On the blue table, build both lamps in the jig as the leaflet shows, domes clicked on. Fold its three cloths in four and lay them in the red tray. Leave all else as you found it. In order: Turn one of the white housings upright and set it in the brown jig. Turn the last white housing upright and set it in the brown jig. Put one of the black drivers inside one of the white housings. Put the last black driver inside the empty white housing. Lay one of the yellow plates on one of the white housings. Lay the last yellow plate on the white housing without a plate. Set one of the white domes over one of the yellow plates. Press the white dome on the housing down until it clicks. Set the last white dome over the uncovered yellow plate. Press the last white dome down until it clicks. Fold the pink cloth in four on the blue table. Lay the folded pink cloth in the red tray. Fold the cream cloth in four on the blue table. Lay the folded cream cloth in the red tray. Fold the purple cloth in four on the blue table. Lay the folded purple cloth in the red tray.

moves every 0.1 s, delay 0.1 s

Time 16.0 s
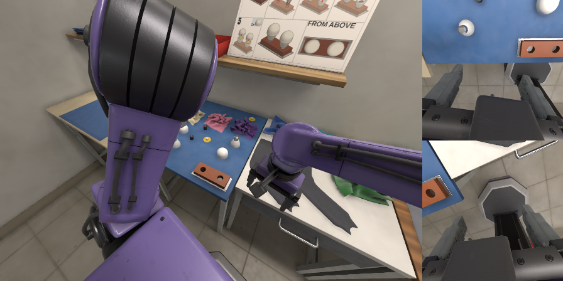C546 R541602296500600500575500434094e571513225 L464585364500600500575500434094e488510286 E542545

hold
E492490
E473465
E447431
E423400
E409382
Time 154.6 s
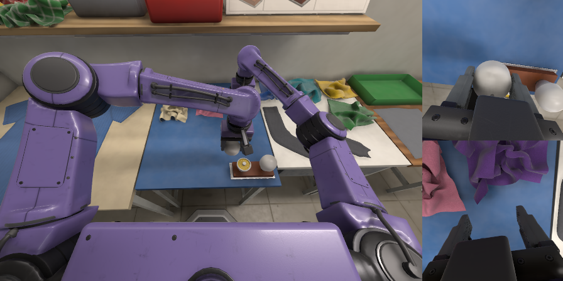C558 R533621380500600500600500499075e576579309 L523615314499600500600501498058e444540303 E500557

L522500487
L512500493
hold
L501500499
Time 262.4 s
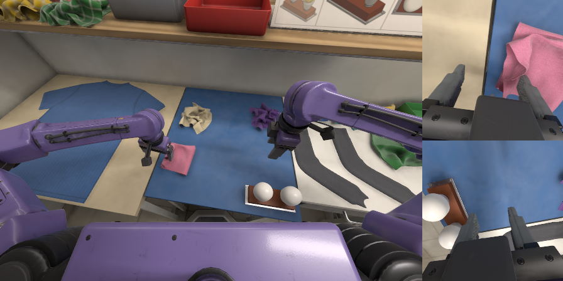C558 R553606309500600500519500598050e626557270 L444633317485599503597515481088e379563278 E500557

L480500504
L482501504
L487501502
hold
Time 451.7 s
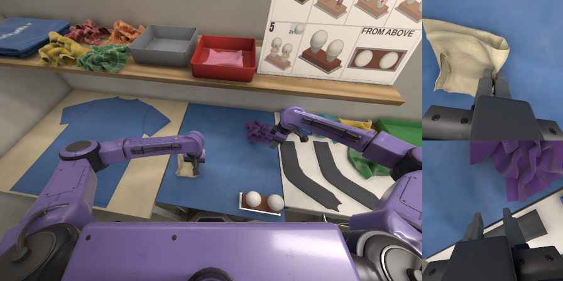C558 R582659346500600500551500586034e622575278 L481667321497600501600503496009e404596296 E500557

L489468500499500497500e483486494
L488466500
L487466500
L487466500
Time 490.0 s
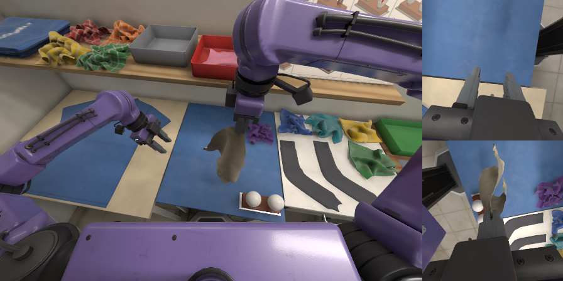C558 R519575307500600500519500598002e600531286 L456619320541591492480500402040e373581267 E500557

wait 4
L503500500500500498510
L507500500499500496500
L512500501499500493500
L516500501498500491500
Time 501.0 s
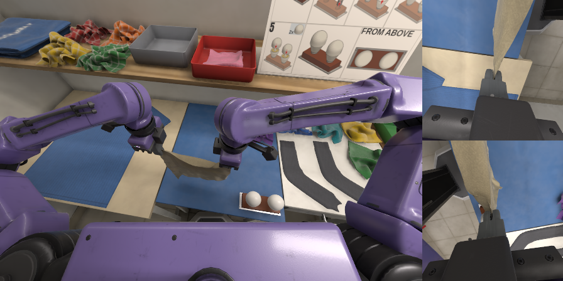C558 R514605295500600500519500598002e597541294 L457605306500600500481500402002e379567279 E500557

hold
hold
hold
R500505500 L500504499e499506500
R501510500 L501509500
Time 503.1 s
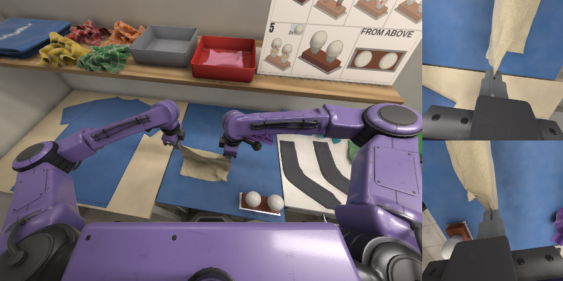C558 R520642321500600499519500598002e598566301 L463642332499600499481499402002e392589290 E500557

R505529525e496519503 L505529525e516517507
R506528526e495520503 L505529526e517518507
R505527526e494520503 L506527527e518517507
R506526528 L506526528e520514508
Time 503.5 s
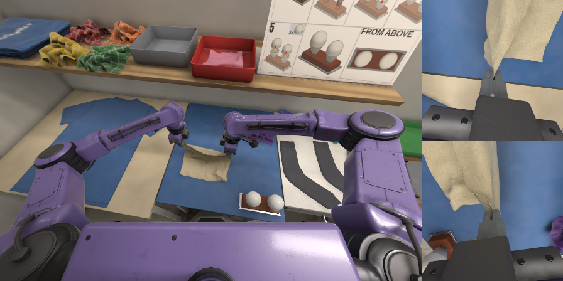C558 R522652330500600499519500598002e596573302 L465652341499600499481499402002e398595293 E500557

R506525529 L506525529e522512509
R506524530 L506524530e523511509
R506523530 L506522532e525510510
R506520531 L506520532e527508511
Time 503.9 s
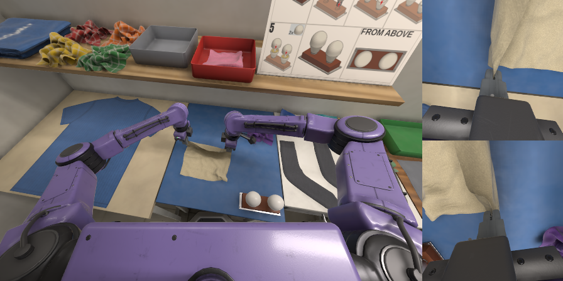C558 R524661340500600499519501598002e593579304 L467661351499600499481499402002e406599296 E500557

R506516530 L506516531e527506511
R505512528 L506512529e525503510
R504509522 L505507523e521502508
R503506516 L504504518
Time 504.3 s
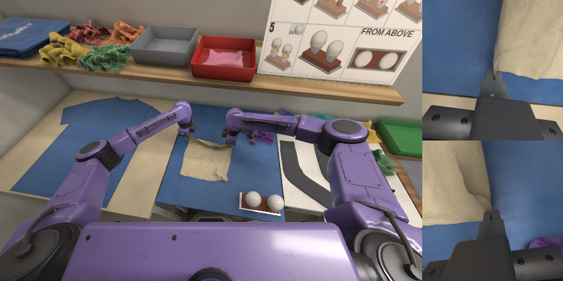C558 R526667351500600499519501598002e589582305 L469667362500600499481499402002e415601300 E500557

R502503509 L502502510
R501501504 L501501504
hold
hold
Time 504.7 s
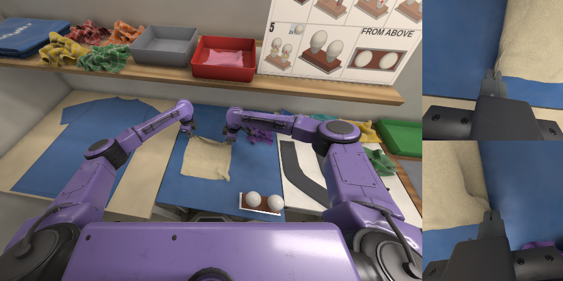C558 R526668354500600500519500598002e587583305 L470668365500600500481500402002e418601301 E500557

hold
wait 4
R500497497 L500498497
R499495494 L499495494
R498491489 L498491489
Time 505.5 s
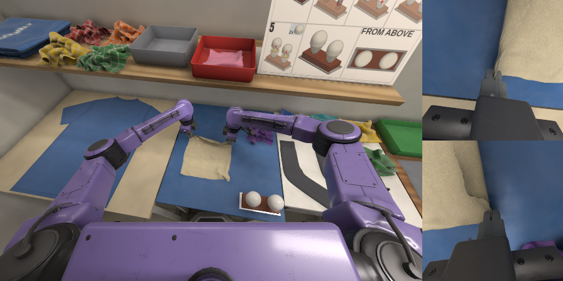C558 R526667353500600500519500598002e588582305 L469667364500600500481500402002e417600300 E500557

R498488485 L498488485
R497486481 L497486480
R497486477499499500500 L497485477e480497492
R496485475 L496485474e479497491
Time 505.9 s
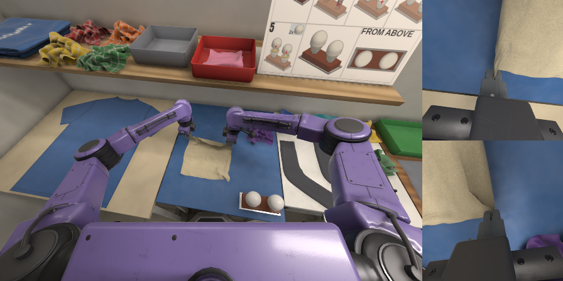C558 R526664348500600500519500598002e591580304 L469664359500600501481501402002e412599299 E500557

R496486474 L496486474e480497491
R496487474 L496487473499499500500e480495491
R497489473e510494496 L496488473e481495491
R497489473500499500500e509495496 L496490472e482495491
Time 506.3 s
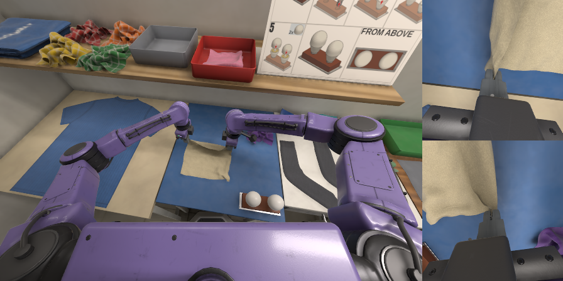C558 R524659339500600500518500598002e594576303 L467659350500600500481500402002e405598296 E500557

R496491472e508495496 L496491472e482496490
R496493472e506494497 L496494471
R496497472e506496497 L496496471500499500500
R496500472e503500498 L496501471
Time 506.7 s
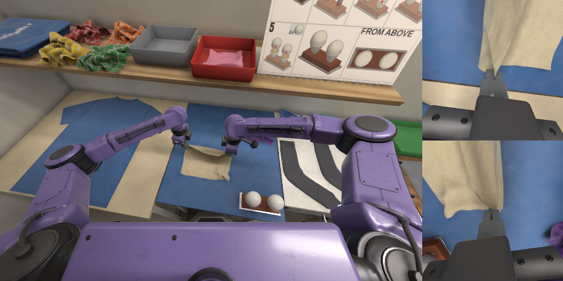C558 R523656328500600500517500598002e598574302 L466655339500600500482500402002e397596291 E500557

R496503472 L496504472
R496506472500499500500 L496507472
R496509473 L496508473
R496512474 L496511473499499500500
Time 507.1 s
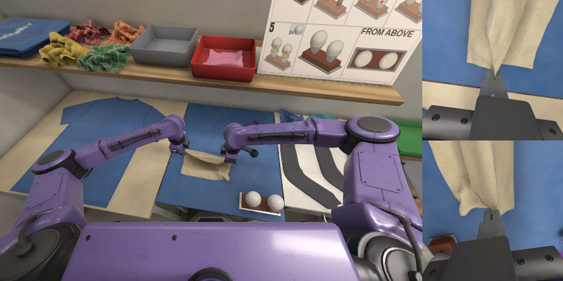C558 R522657319500600500517500599002e599574301 L464657329500600501483501402002e392596287 E500557

R496514474 L496514474e491506488
R497516476 L496516476e492508487
R497517477499499500500 L496518477
R497517480e497514500 L497517480
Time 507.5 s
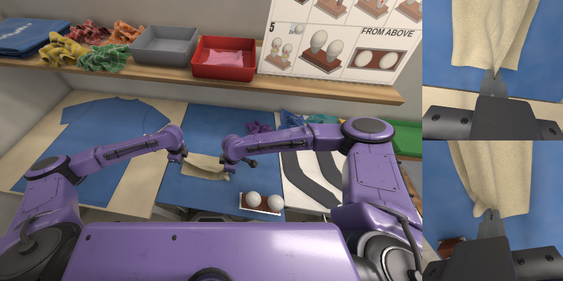C558 R520662311500600500516500599002e598576301 L463662321500600500483500401002e389598284 E500557

R498516482 L498516482
R498513486 L498513486
R499509490 L499509490
R499505495 L499505495
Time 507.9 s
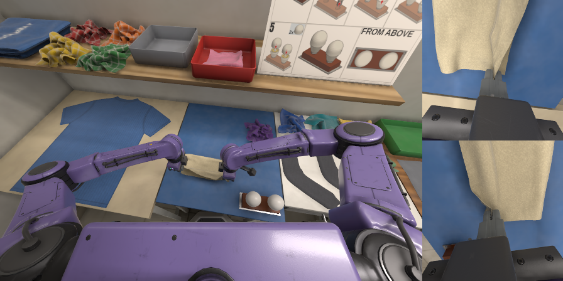C558 R520667305500600499516501599002e597580301 L462667315500600500483500401002e387600280 E500557

hold
R500501500 L500501499
hold
hold
hold
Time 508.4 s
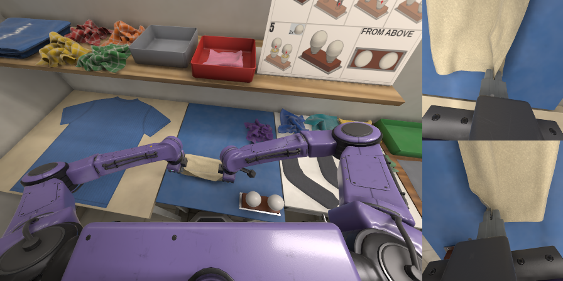C558 R520668304500600499516501599002e597581301 L462668314500600500483500401002e387600280 E500557

hold
R502501505501500500490 L500501502500499500490
R503502509501500500540 L500502504500499500540
R503502509500500500540 L500502504500500500540
R501501505500500500540 L500501502500500500540
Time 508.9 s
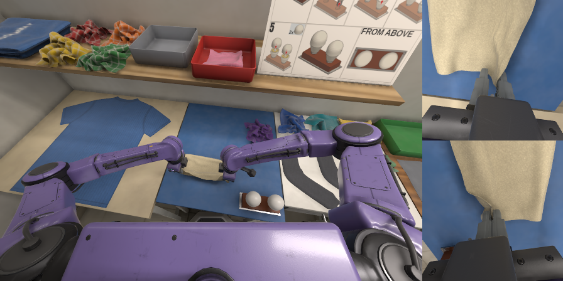C558 R520669306500600500515500599020e597581301 L462669315500600500484500401032e387600280 E500557

R500501502500500500535 L500501500500500500528
R500500500
hold
L500499500
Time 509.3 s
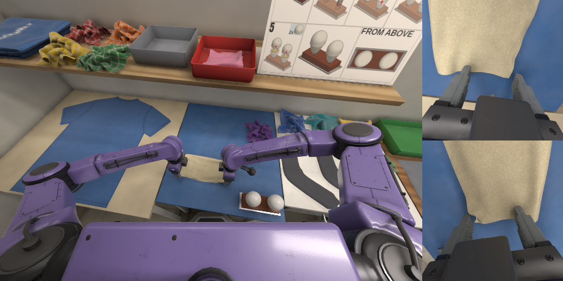C558 R520669307500600500515500599070e597581301 L462669315500600500484500401070e387600280 E500557

R500497500 L500496500
R500492500 L500492500
R500485500 L500485500
R501479499 L500479500e498494501
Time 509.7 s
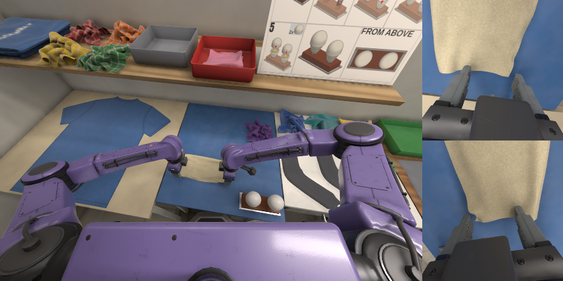C558 R520667307500600500515500599070e597579301 L462667315500600500484500401070e387599280 E500557

R507475499e511486495 L500475500
R513474498e515488491 L500475500
R512482498 L500482500
R507491498
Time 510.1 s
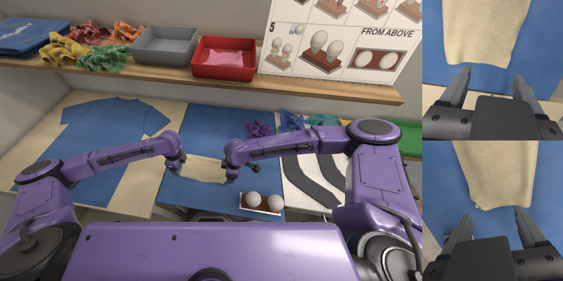C558 R523658306500600500516500599070e602574299 L462658315500600500484500401070e386596281 E500557

hold
hold
hold
R506499503500501500464 L502499500500498500469
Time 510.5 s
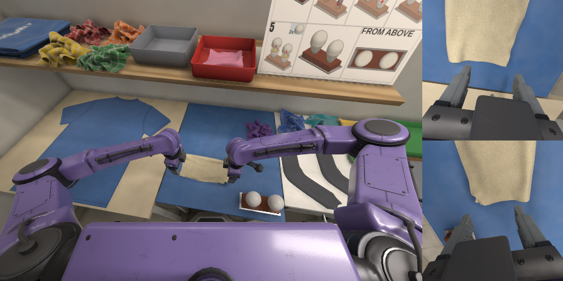C558 R524658306500600500516500599070e603574298 L462658315500600500484500401070e386596281 E500557

R513499507500502500500 L505498500500495500500
R522498514500503500500 L509498500500491500500
R530498518500504500500 L512498500500488500500
R538497523500506500500 L515498500500485500500
